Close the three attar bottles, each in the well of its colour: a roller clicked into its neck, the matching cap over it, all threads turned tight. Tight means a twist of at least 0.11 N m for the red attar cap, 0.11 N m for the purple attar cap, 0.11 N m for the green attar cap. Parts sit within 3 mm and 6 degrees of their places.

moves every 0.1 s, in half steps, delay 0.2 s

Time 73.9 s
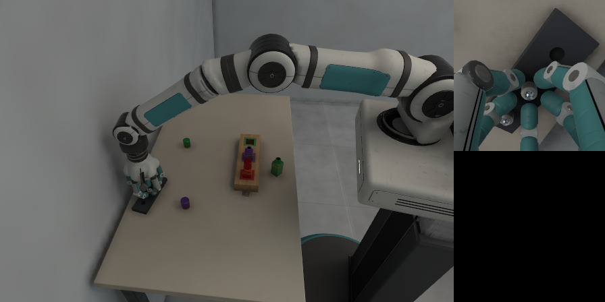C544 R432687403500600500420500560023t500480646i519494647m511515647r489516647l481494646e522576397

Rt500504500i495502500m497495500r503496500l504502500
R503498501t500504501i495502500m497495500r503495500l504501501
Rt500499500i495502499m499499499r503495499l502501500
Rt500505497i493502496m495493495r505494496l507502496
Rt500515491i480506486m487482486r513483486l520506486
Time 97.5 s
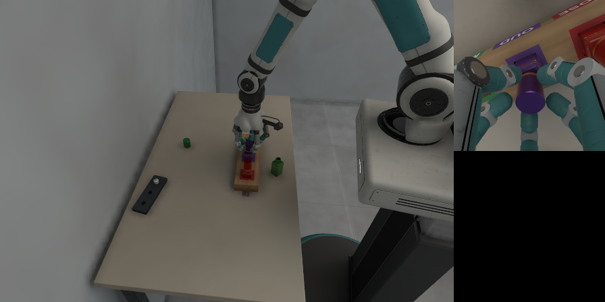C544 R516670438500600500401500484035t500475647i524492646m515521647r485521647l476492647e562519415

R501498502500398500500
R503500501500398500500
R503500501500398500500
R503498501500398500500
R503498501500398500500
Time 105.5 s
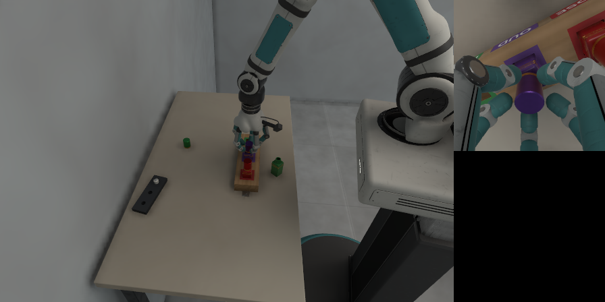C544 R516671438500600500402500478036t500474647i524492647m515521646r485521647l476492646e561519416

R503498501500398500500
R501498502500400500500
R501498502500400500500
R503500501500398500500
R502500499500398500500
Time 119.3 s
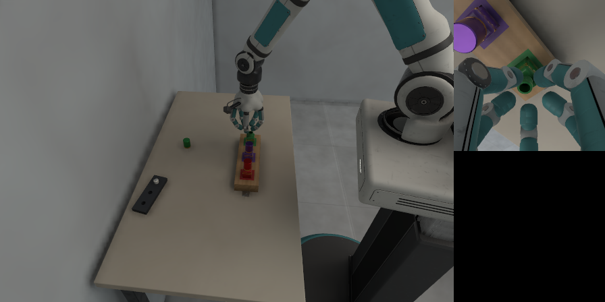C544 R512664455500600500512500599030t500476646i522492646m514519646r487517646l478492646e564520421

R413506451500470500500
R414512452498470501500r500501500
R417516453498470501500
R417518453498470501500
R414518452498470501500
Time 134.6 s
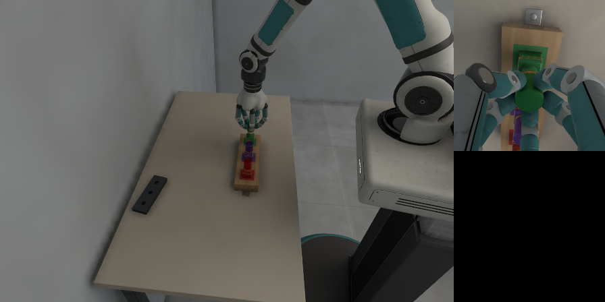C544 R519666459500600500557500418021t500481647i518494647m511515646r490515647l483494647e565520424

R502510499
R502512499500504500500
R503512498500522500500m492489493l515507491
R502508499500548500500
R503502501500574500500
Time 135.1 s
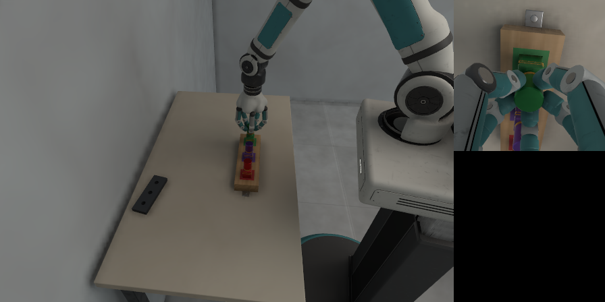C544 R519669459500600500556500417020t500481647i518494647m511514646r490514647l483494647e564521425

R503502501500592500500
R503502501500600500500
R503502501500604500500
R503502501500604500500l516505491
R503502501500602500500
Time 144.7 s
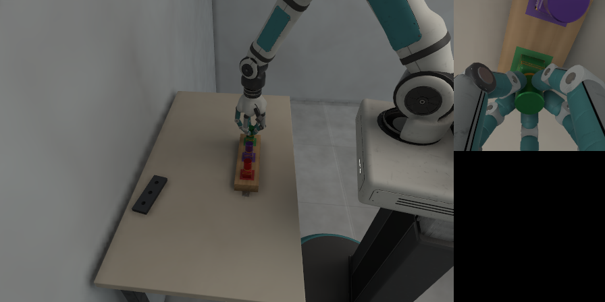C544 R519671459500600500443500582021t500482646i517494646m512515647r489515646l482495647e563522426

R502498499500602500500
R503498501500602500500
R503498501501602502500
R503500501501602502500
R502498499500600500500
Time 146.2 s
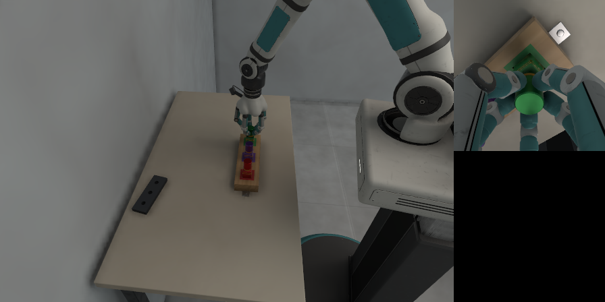C544 R519671459500600500597500477021t500482646i517495646m511515646r489515646l483494647e563523426

Rt500505498i493502497m495495497r505495497l508502497
R502498499500504500500t500499500i500501500m499500500r500499500l501500500
Ri501500500m500501500r499500500l500499500
Rr499500499l500499499
R503500501500486500500t500500499i501500499m500501499r500500499l500499499
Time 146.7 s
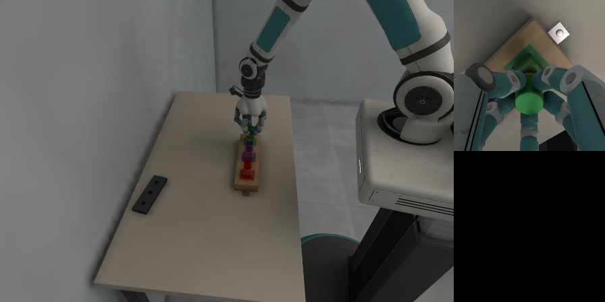C544 R519671459500600500597500476023t500481647i518494647m511516647r488516647l481494648e563523426

R503500501500462500500t500499499i501500499m501501499r499501499l499499499
R503498501500436500500t500495500i506498500m503504500r497504500l495498500
R502498499498414501500t500494500i505498500r497505500l494498499
R502498499498402501500t500496500r498503500l496499499
R501498502500398500500t500499500l498500500
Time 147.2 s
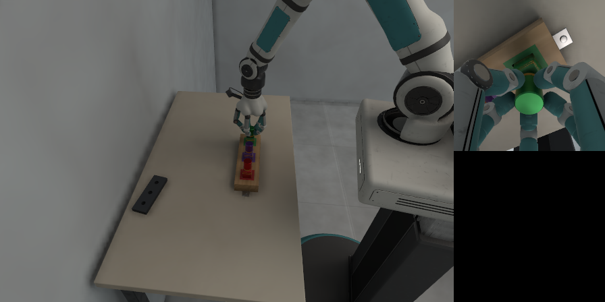C544 R519671459501600500600499503028t500478646i521493646m513518646r486518646l479493647e563523426

R501498502500398500500
R502498499500398500500
R502498499500398500500
R503498501500398500500
R503500501500398500500
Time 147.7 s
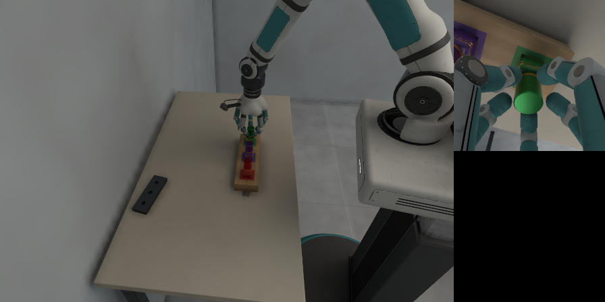C544 R519671459500600500554500584035t500474646i524492646m515521647r484520646l475492647e563523426

R502500499500398500500
R502498499500398500500
R503498501500398500500
R503498501500400500500
R502498499499400498500
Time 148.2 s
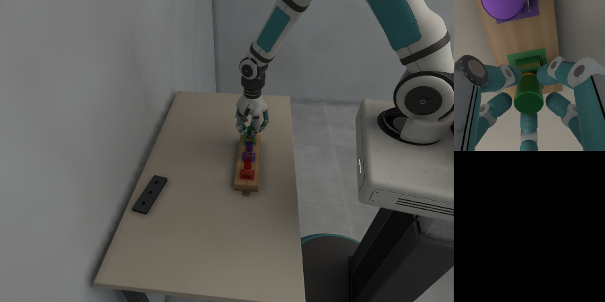C544 R519671459500600500452500588035t500474646i524492646m515521647r484520646l475492647e563522426

R502498499499398498500
R501500502500398500500
R503500501500398500500
R502498499500398500500
R502498499500398500500
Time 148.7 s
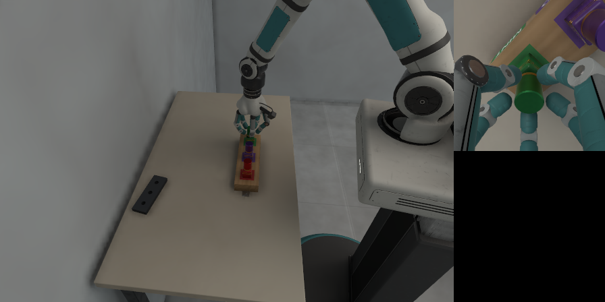C544 R519671459500600500400500509035t500474646i524492646m515521647r484520646l475492647e563523426

R503498501500398500500
R503498501500398500500
R502498499500398500500
R502498499500398500500
R502498499500400500500
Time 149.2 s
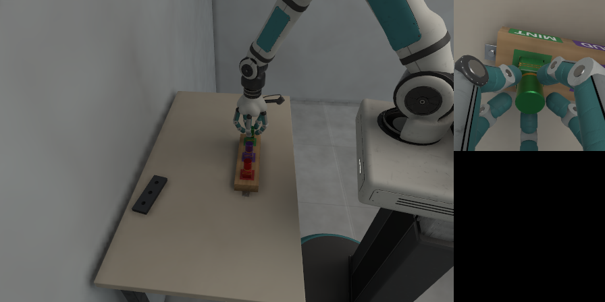C544 R519671459500600500430500429035t500474646i524492646m515521647r484520646l475492647e563523426

R503498501500400500500
R503498501500398500500
R501498502500404500500
R500500500500422500500
R502500499500444500500
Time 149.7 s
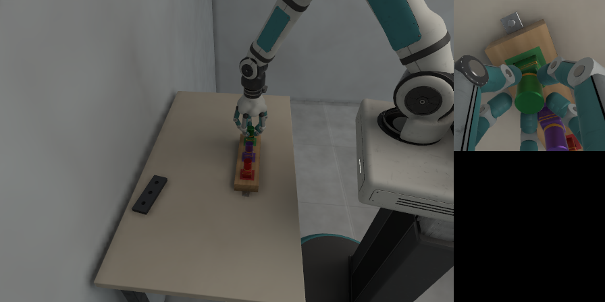C544 R519671459500600500529500404035t500474646i524492646m515521647r484520646l475492647e563523426

R502498499500472500500
hold
R503498501
hold
R503498501500500500500t500501501i498501500m498497500r501499501l502501500
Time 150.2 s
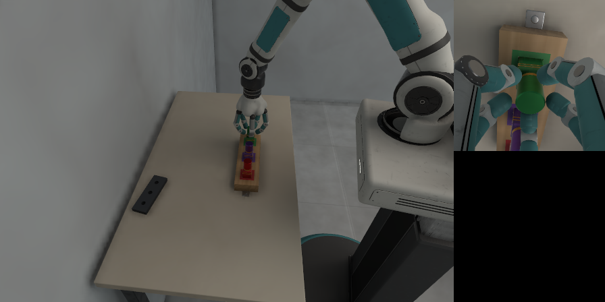C544 R519671459500600500559500419035t500474646i524492646m515521647r484520646l475492647e563523426

R502498499500496500500t500504501i496502500m497495500r503497501l505502500
Rt500505500m497495500r503497500
Rt500506500i495501500m497495500r504495500l505501500
Rt500506500i495501500m496495500r504495500l505501500
Rt500505500i495501500m499499499l505502500
R503500501500506500500t500502499i498501499m497497498r502498499l502501499
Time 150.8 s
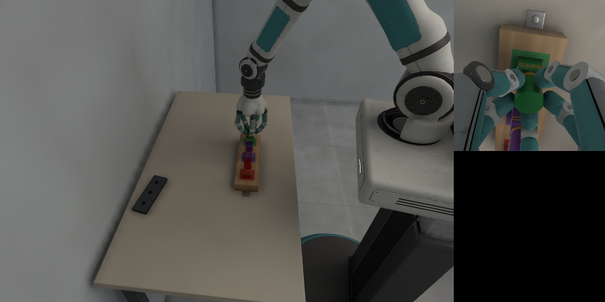C544 R519671459501600500561500421024t500480647i520493647m512516648r488517647l480494647e563523426

R503500501500528500500t500506496i493503496m494491494r505493495l508502495
R503500501500554500500t500510494i487504492m490486491r508488491l513504492
R502500499500578500500t500512493i485505491m489485490r509486490l516504491
R502498499501594502500t500511494l515504492
R503498501501600502500r508487492
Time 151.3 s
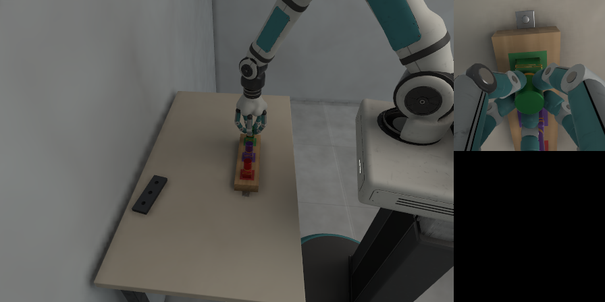C544 R519671459501600500526500404021t500482647i518494646m511515647r490515646l482494646e563523426

R503498501500602500500i487506492l514505492
R500498500500602500500
R500498500500600500500
R503498501500600500500
R503498501501602502500
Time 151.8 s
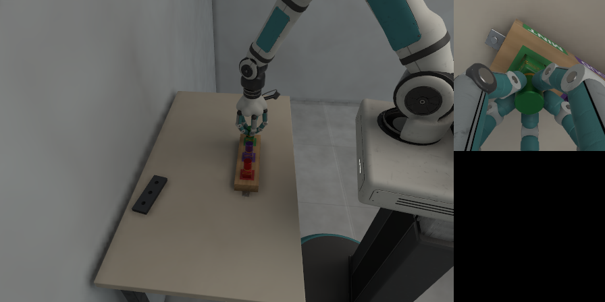C544 R519671459501600500436501424021t500482646i518494646m511515647r490515646l482494646e563523426

R503498501501602502500
R502498499500602500500
R502498499500602500500
R503498501500602500500
R503498501500602500500
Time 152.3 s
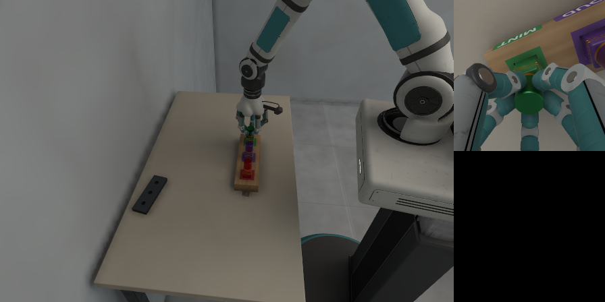C544 R519671459500600500400500501021t500482646i518494646m511515647r490515646l482494646e563523426

R503498501500602500500
R503498501501600502500
R503498501501600502500
R502498499500602500500m490486491r507486491
R502500499500602500500
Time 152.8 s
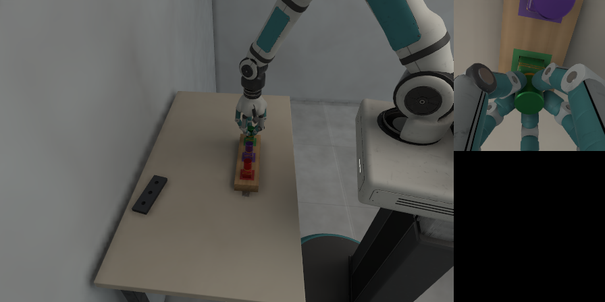C544 R519671459500600500444500583021t500482646i518494646m511515647r490515646l482494646e563523426

R503500501500602500500
R503498501500602500500
R503498501500602500500
R502498499500602500500
R502498499501600502500
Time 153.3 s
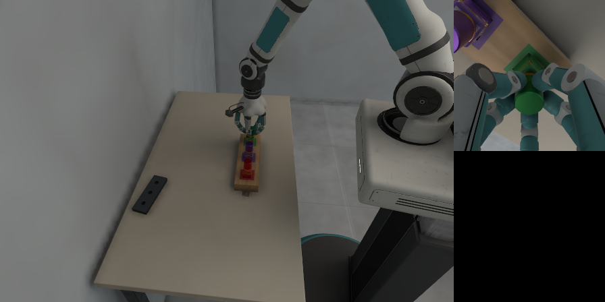C544 R519672459500600500547500588021t500482646i518494646m511515647r489515646l482494646e563523426

R503498501501600502500i487507492r507486492
R503498501500602500500
R501498502500602500500i487509492m487488491r504485492l514501492
R503498501500588500500i488510493m485490491r502483492l515498493
R502498499500568500500i491512494m483493492r501482492l517494493
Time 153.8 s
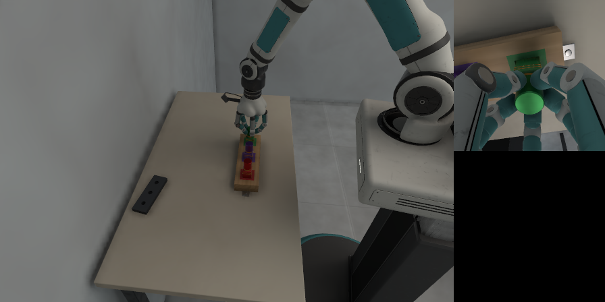C544 R519672459500600500598500521021t500481646i516492645m514511646r493517646l481498646e563523426

R502498499500540500500i492514494m481496492l517490493
Rt500512494i494517494m480498493r499480492l518487493
R502498499500504500500
R501498497
Rt500511494i492506495m487497494r499485493l517495492
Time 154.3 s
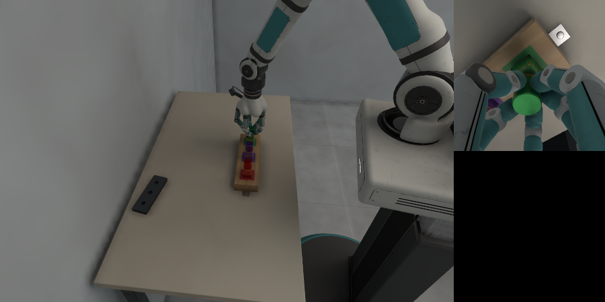C544 R519672459500600500598500480019t500480647i517497645m512510646r493516646l480501646e563523427

R499498498500504500500t500506497i497498499m496498498r500495498l507498497
R499498498500506500500t500501499i500494501m502499500r500501500l500501500
Ri501496501m502499500r499502500l499500500
Rt500501499i501496500l499499500
R500492500t500500499i500497500m501500499r498501500l499499500
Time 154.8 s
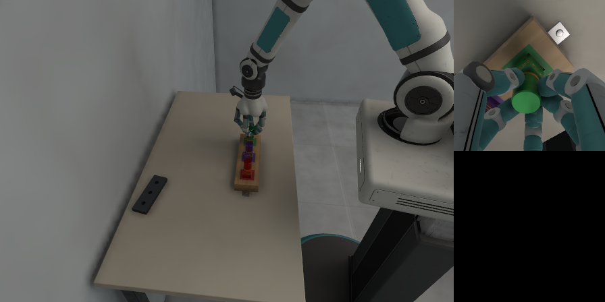C544 R519672459500600500597500477022t500478647i518499645m512512646r494517646l479502646e563523426

R502482499t500498499i501497500m502501499r498502500l497498500
R502464499t500495499i505495500m504507499r495504500l494495500
R503444501t500492500i509495501m505511501r492506501l492492500
R503426501t500491500i512495501m505512501r490508501l491491500
R502414499t500493500m504510501r492507501l494493501
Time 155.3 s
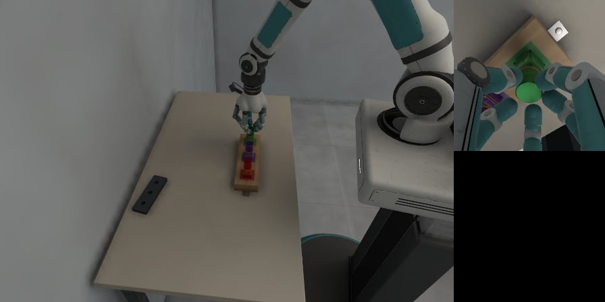C544 R519664459500600500597500477034t500473646i523493645m516517646r488521646l473497646e567519423

R502418499i506497500
R502432499
R503452501i501499500l499499500
R503470501r499500500
R501484502l500499500
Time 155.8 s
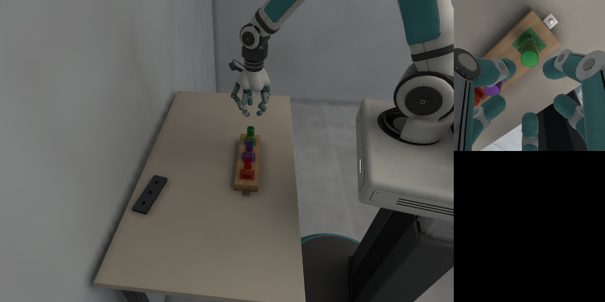C544 R519645459500600500597500477052t500466646i532489646m520527647r481528647l468490647e577511416

hold
hold
hold
hold
hold
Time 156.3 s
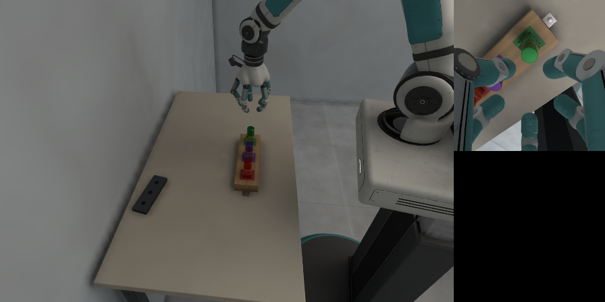C544 R518643459500600500597500477052t500466646i532489646m520527647r480528647l467489647e578510415

hold
hold
hold
hold
hold
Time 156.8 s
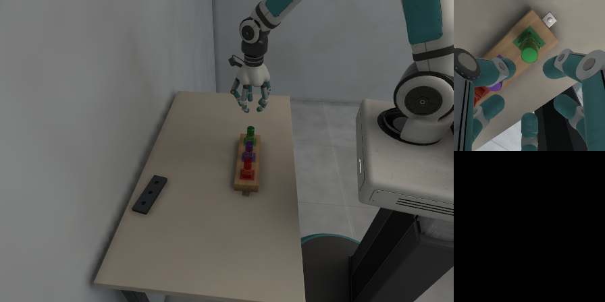C544 R518643459500600500597500477052t500466646i532489646m520527647r480528647l467489647e578510415

done
